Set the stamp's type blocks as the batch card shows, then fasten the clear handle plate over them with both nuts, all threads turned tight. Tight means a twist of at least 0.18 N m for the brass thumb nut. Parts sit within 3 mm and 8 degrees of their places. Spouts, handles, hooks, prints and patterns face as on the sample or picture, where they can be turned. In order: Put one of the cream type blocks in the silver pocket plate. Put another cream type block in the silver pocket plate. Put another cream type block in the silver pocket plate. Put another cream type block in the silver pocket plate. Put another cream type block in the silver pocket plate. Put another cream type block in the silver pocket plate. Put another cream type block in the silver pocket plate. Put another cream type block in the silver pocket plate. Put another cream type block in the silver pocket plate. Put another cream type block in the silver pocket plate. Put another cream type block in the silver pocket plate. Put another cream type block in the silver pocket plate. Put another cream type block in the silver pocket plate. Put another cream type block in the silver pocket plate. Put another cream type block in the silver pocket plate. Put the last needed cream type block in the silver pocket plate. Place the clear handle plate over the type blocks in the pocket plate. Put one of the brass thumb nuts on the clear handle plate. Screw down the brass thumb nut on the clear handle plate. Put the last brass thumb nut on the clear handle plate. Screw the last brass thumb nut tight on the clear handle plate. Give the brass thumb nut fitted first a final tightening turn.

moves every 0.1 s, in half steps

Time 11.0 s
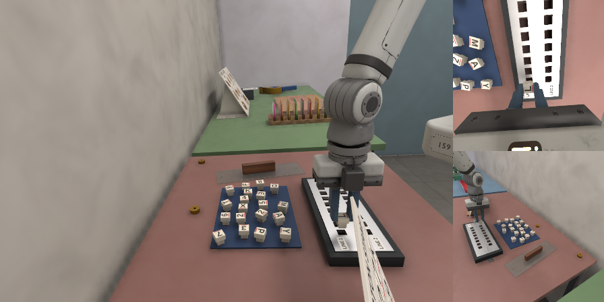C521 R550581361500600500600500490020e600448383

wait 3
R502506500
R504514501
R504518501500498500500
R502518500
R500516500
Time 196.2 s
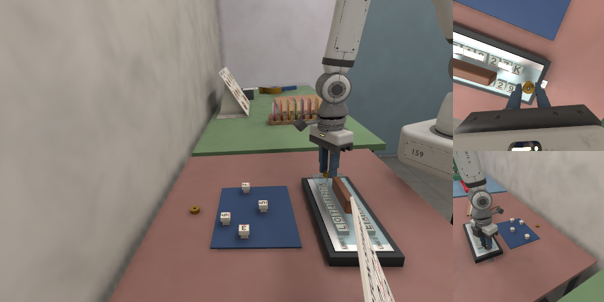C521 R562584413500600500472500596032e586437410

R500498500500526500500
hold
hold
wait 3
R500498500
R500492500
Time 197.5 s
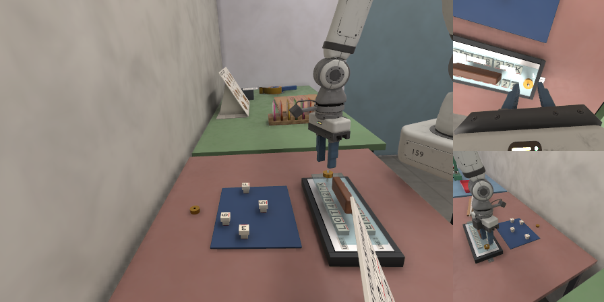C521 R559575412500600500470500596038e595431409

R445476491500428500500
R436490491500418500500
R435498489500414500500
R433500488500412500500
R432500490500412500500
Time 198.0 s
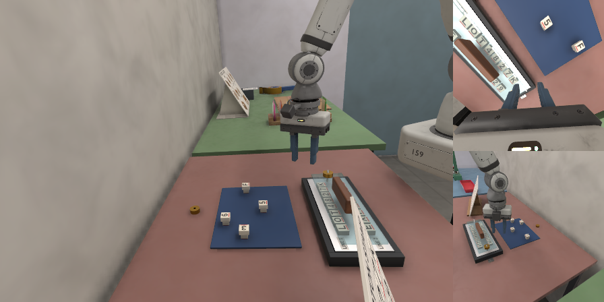C521 R542572410500600500413500550038e590434407

R434500490500412500500
R435500489500410502500
R433500488500410502500
R434500490500412500500
R434500490500412500500
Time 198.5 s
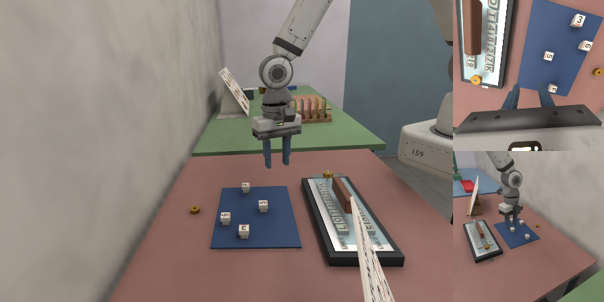C521 R525572407500600500405500470038e581440406

R433500488500412500500
R433500488500412500500
R435500489500412500500
R434500490500412502500
R434500490500412502500
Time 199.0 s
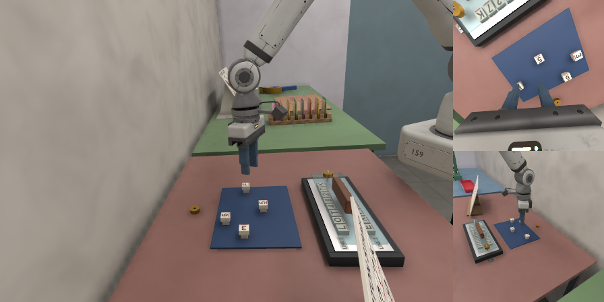C521 R507572404500600500457500410038e572448404

R434500490500410500500
R433500488500410500500
R433500488500412500500
R435500489500412502500
R435502489500412502500
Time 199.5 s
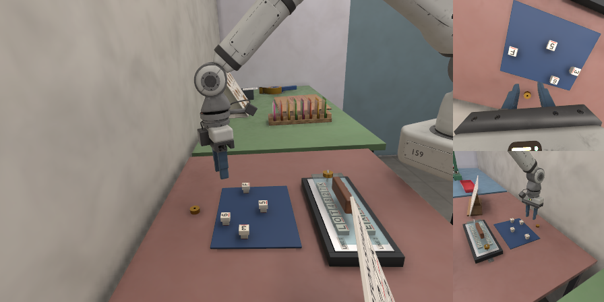C521 R489572401500600500538500407038e563459403

R434504490500412502500
R436518491500414500500
R441534490500422500500
R454554493500440502500
R470566495500458502500
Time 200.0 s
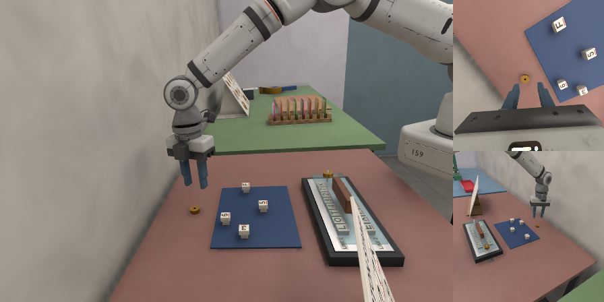C521 R473579398501600499590499456038e553475401

R486558499501478502500
R494544499501492502500
R500524500
R500512500
hold
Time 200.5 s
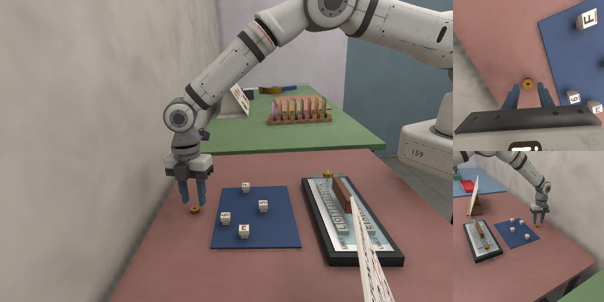C521 R471589398500600500594500465038e550482401

R500500500
hold
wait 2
R500504500500512500500
R500508500500524500500
R500512500500532500500
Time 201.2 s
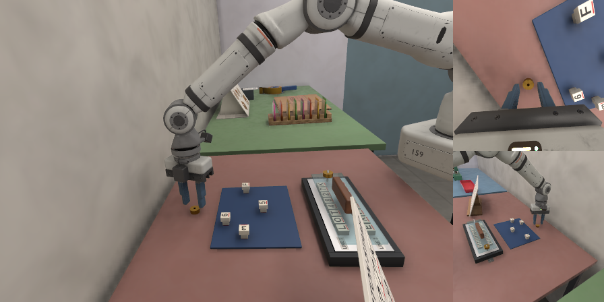C521 R470590398500600500589500454038e550483401

R500516498500532500500
R500520498498522500500
R500520500
R500512502
hold
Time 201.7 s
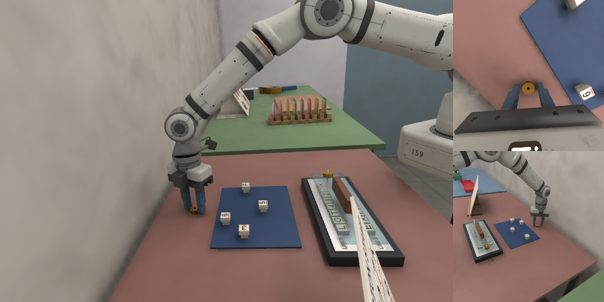C521 R470595398500600499582500443038e548486401

hold
R500498500502500500462
hold
hold
hold
hold
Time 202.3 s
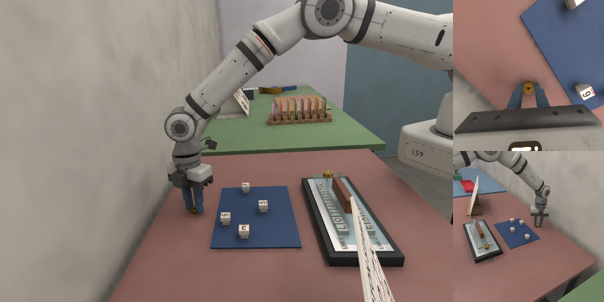C521 R470594398500600500582500443024e548486401

hold
R500498500
R500492500
R502478500
R502460499498498500500
R507438496500494500500
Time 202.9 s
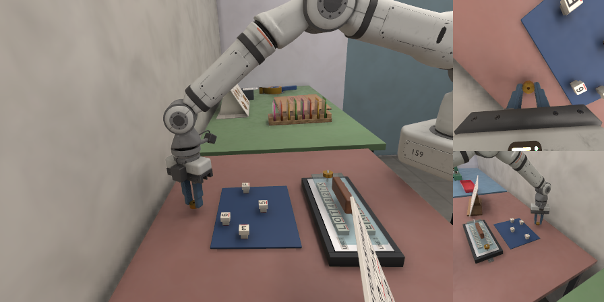C521 R471588397500600500583500444024e550483401

R516424492500486500500
R536420480500470500500
R557428468500454498500
R580454457500436498500
R594480451500424500500
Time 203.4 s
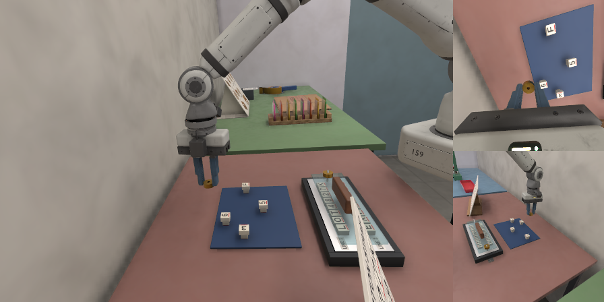C521 R485572390500600500598500482024e560463398

R602494444500416500500
R606496443500414498500
R607498441500412498500
R607500441500412500500
R607500441500412500500
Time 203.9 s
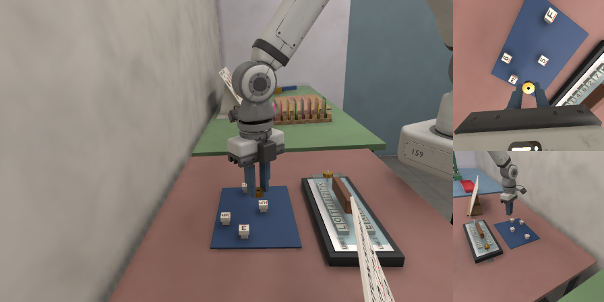C521 R511572376499600500585500552024e574447389

R606498443500412498500
R606498443500412498500
R606498443498412500500
R604498445498416500500
R597500447500420498500
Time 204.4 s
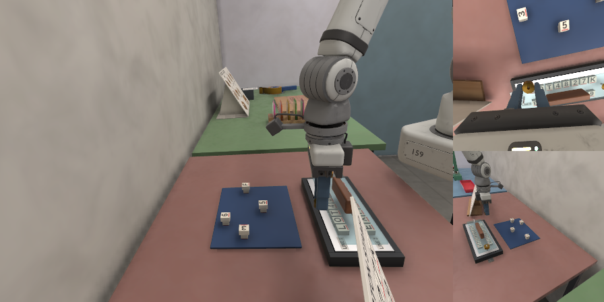C521 R542572359499600500513500599024e589438381

R583508454500430498500
R569514463500444500500
R547520474498462500500
R526524486498478500500
R510520494
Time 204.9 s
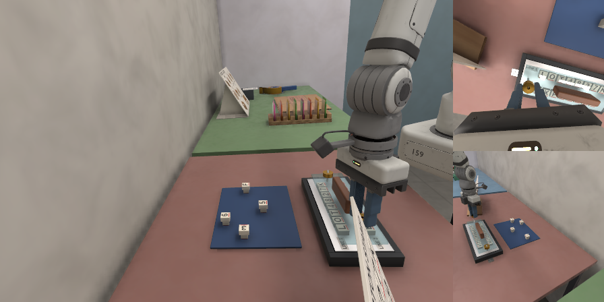C521 R556577352500600500474500597024e594436375

R502510499500498500500
hold
R500500500
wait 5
R502506500
R504514501
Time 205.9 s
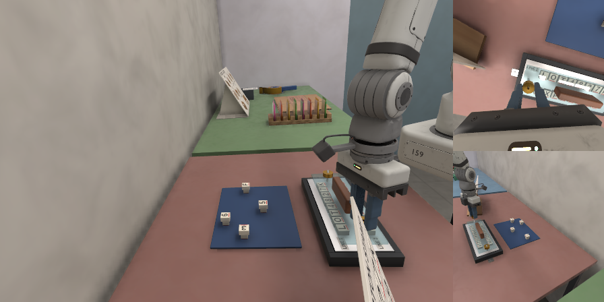C521 R556578352500600500474500597024e593437374

R502518500
R500518500
R500518500
R502516500
hold
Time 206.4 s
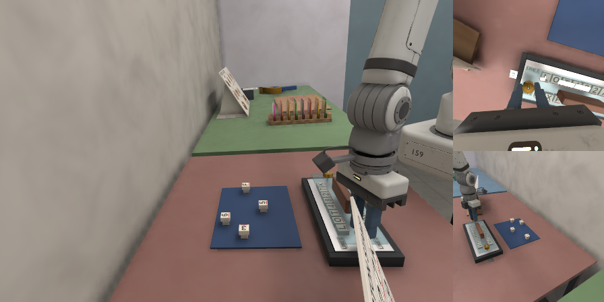C521 R556583352500600500474500597024e590440372

R500502500
hold
hold
R500504500500516500500
R500504500500538500500
R500504500500570498500
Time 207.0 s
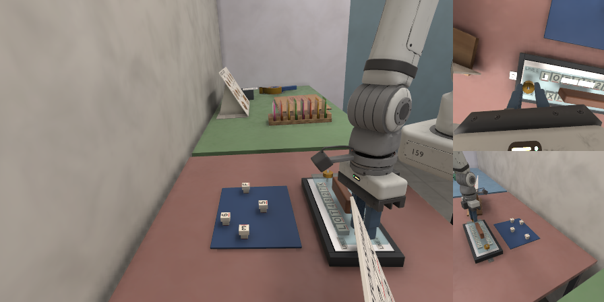C521 R556583352499600500487500599024e590440372

R500504500500596498500
R500504500500610500500
R500504500500614500500
R500504500500614500500
R500504500498614500500
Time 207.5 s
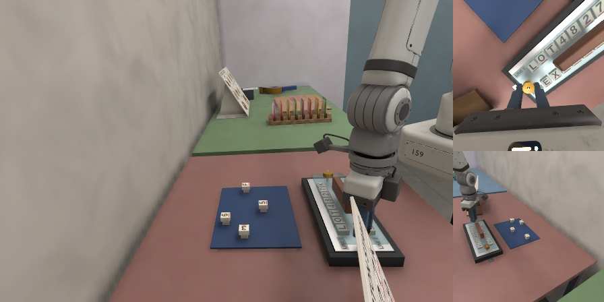C521 R556583352500600500574500567024e590441372

R502502500498614500500
R500502500500614500500
R502502500500612500500
R502502500500612500500
R502502500500614500500
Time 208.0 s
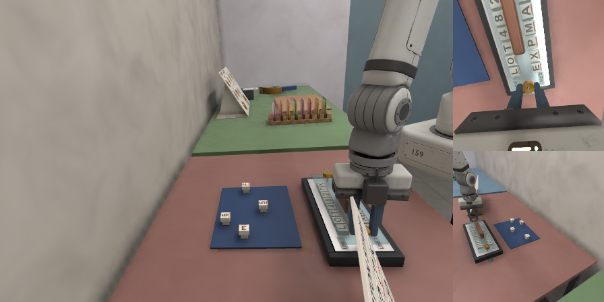C521 R556583352500600500595500470024e590440372

R502502500498614500500
R502502500498614500500
R502502500500614498500
R502502500500614498500
R502502500498612500500
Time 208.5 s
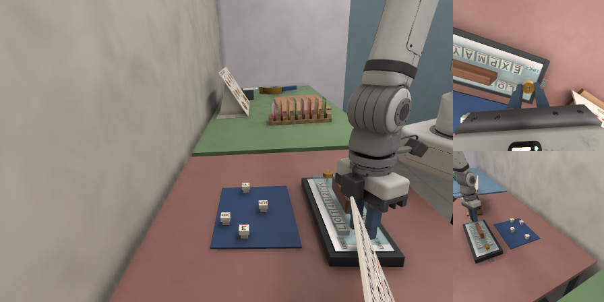C521 R556583352500600500521500402024e590441372

R502502500498612500500
R502502500498614500500
R502502500498614500500
R502502500499612498500
R502502500498612500500
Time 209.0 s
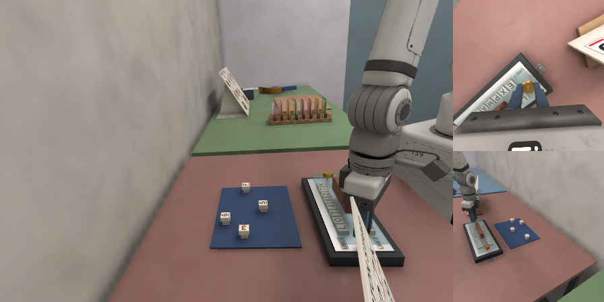C521 R556583352499600500434500425024e589441372

R500502500498614500500
R500502500498614500500
R500502500500614500500
R500502500500612500500
R500502500500608500510
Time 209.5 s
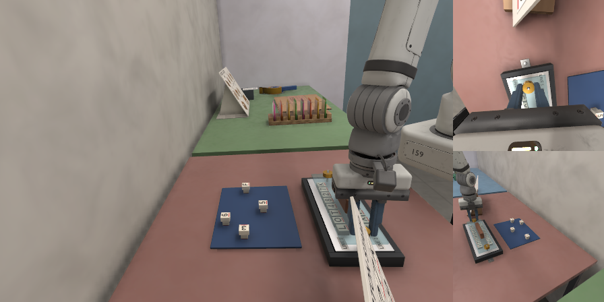C521 R556583352500600500404500530024e589441372

R500502500500584500500
R500502500500554500500
R500502500500526500500
hold
hold
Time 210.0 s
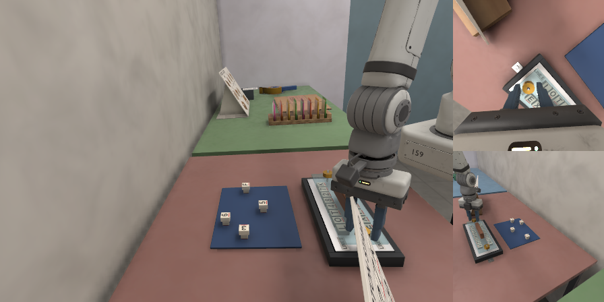C521 R556584352500600500427500568034e589441372

hold
hold
R500498500500484500500
R500498500500462500500
R500500500500430500500
R500500500500404500500
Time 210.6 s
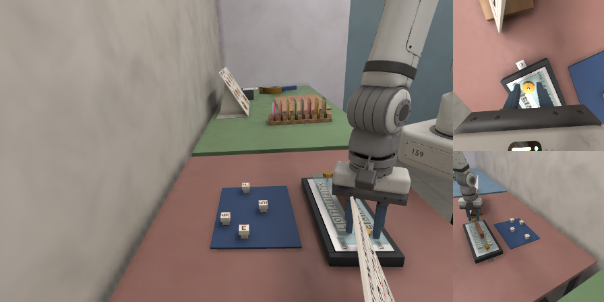C521 R556583352500600500407500536034e589441372

R500500500500392500500
R500500500500388500500
R502500500500388500500
R500500500500388500500
R500498500500386500500
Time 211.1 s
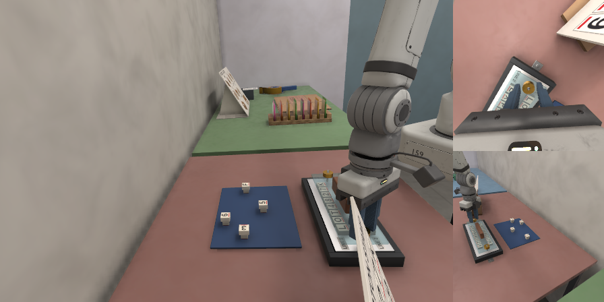C521 R556583352500600500422500438034e589441372

R500500500500386500500
R500500500500388500500
R500500500500388500500
R500500500500388500500
R500500500500388500500
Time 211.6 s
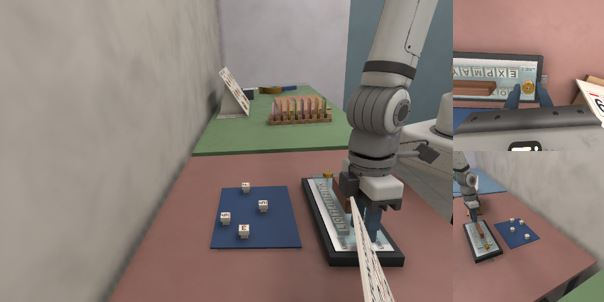C521 R556583352500600500514500401034e589441372

R500500500500388500500
R500498500500386500500
R502498500501386502500
R500500500500388502500
R500500500500388500500
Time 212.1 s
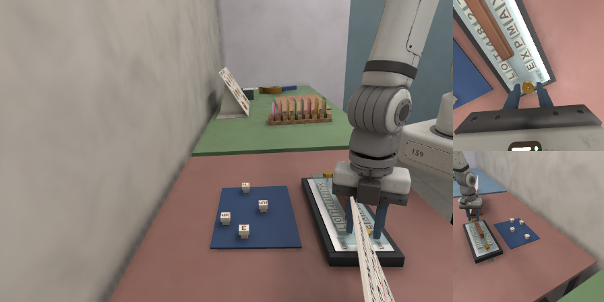C521 R556583351500600499593500463034e589441372

R500500500500388500500
R500500500502388500500
R500500500502388500500
R500500500500388500500
R500500500500388500500
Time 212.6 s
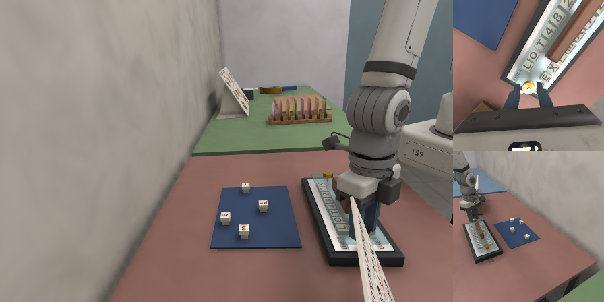C521 R556583352500600500579500561034e589441372

R502498500500388500500
R502500500500386500500
R500500500500386500500
R500500500500392500466
R500498500500418500500
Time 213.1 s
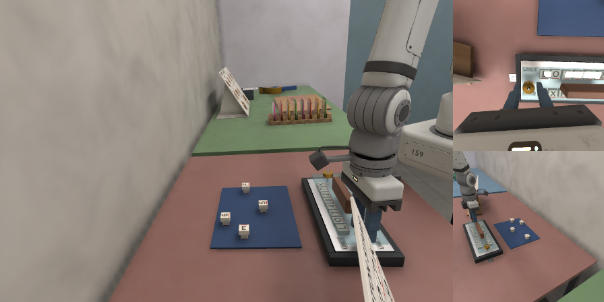C521 R556583351500600500490500599034e589441372

R500500500500448500500
R500500500500474500500
R500500500500494500500
R500502500500516500500
R500502500498538500500
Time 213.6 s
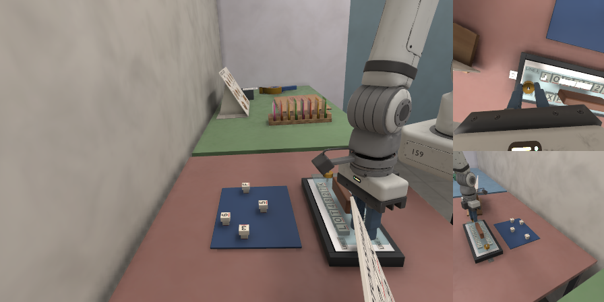C521 R556583352500600500481500598024e589441372

R500502500500570500500
R500502500500598500500
R500502500500610500500
R500502500500614500500
R500502500500614500500
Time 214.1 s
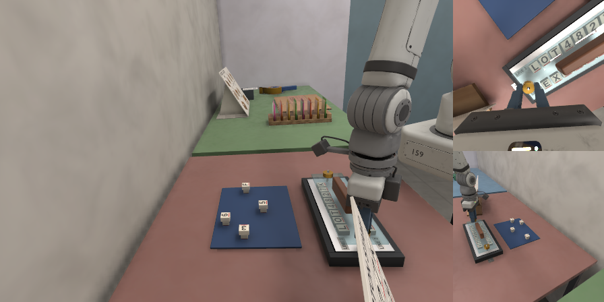C521 R556583351500600500566500575024e589441372

R500502500500614500500
R500502500500614500500
R500502502500614500500
R500502502500614500500
R500502502500614500500
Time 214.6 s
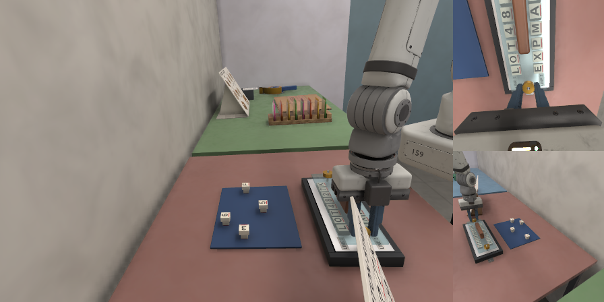C521 R556583351500600500598500480024e589441372

R500502500500614500500
R500502500500614500500
R500502500500614500500
R500502500500614500500
R502502500498614500500
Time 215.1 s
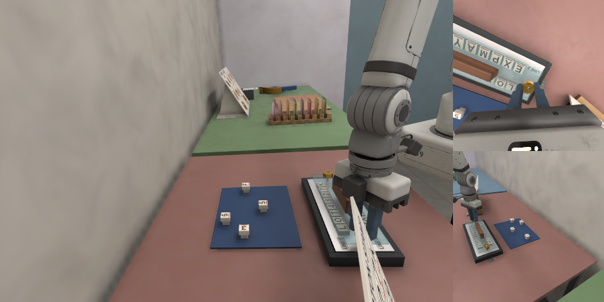C521 R556583352500600500532500405024e589441372

R502502500498614500500
R502500500500614500500
R502500500500614500500
R500500500500614500500
R500500500500612500500
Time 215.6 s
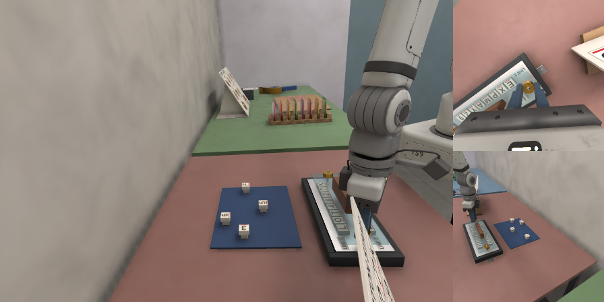C521 R556583352500600500434500425024e589441372

R500500500498612500500
R500500500498612500500
R500500500500614500500
R500500500500614500500
R500500500500612500500
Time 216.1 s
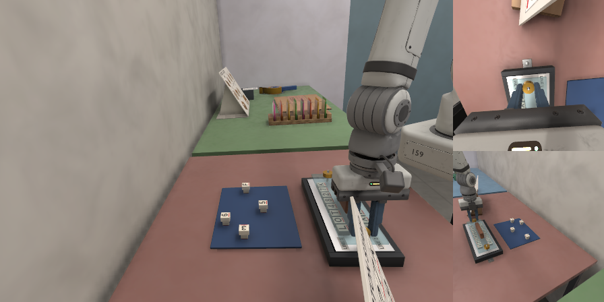C521 R556583352500600500402500520024e589441372

R500500500500606500510
R500500500500582500500
R500500500500554500500
R500500500500526500500
R500500500500508500500
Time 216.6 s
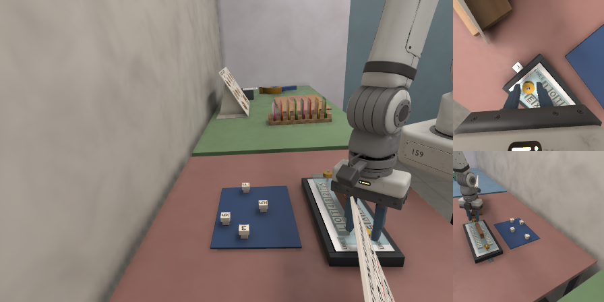C521 R556584352500600500427500568034e589441372

hold
hold
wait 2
R500500500500484500500
R500500500500462500500
R500500500500430500500
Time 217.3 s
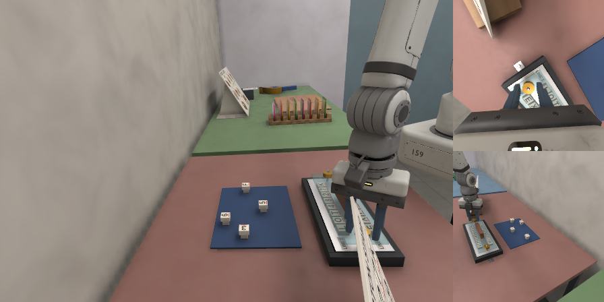C521 R556584352500600500415500552034e589441372

R500498500500404500500
R500498500500390500500
R500500500500388500500
R502500500500388500500
R502500500500388500500
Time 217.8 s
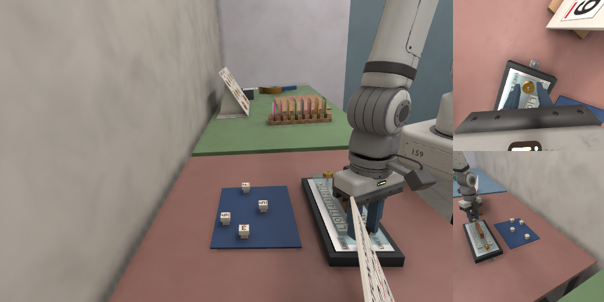C521 R556584352500600500410500455034e589441372

R500500500500388500500
R500500500500388500500
R500500500500388500500
R500500500500388500500
R500500500500388500500
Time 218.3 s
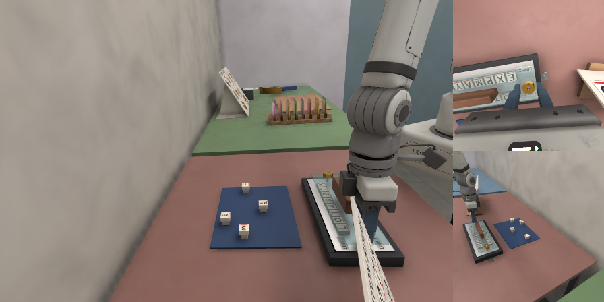C521 R556584352500600500493500400034e589441372

R500500500500386500500
R500498500500386500500
R500498500500388500500
R500500500500388500500
R500500500500388500500
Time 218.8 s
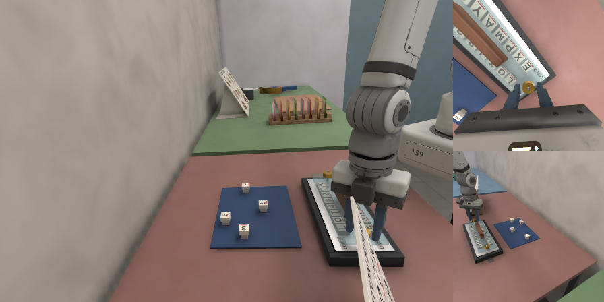C521 R556584351500600500583499444034e589441372

R500500500500388502500
R500500502500388502500
R500500502502388500500
R500500500502388500500
R500500498500386500500
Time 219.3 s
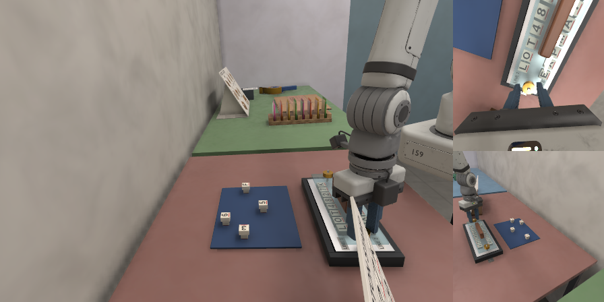C521 R556584352500600500590500544034e589441372

R502498500500386500500
R500498500500388500500
R500500500500388500500
R500500500500388500500
R500500500500394500466
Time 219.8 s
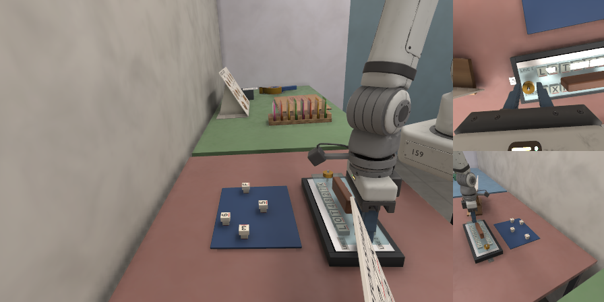C521 R556584352500600500508500600034e589441372

R500500500500418502500
R500500500500446500500
R500498500500474500500
R500498500500494500500
R500500500500516500500
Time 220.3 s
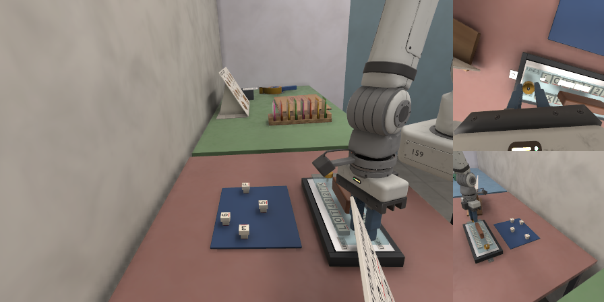C521 R556584352500600500475500597024e589441372

R500500500500538500500
R500500500500570500500
R500500500500596500500
R500500500500610500500
R500500500500612500500
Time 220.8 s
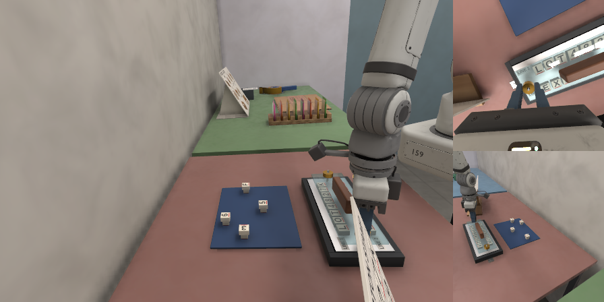C521 R556584352500600500541500591024e589441372

R500500500500612500500
R500500500500612500500
R500500500500612500500
R500500500498612500500
R500500500498614500500
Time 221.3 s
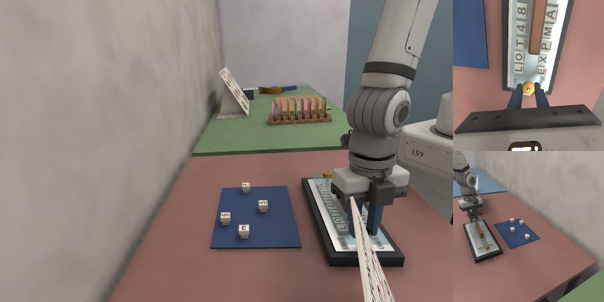C521 R556584352500600499600500500024e589441372

R500500500500614500500
R500500500500612500500
R500500500500612500500
R500500500500612500500
R500500500500612500500
